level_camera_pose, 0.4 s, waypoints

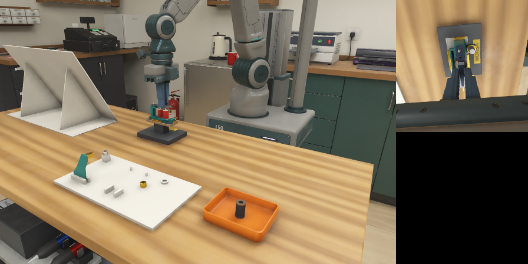R -105 237 870, 0 100 0, 54 0 84, 9. Base. Camera 353, 0 36 93, 100 -1 0
R474559468500600500554500584009 B500500500

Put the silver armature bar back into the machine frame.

R474560468500600500554500584000
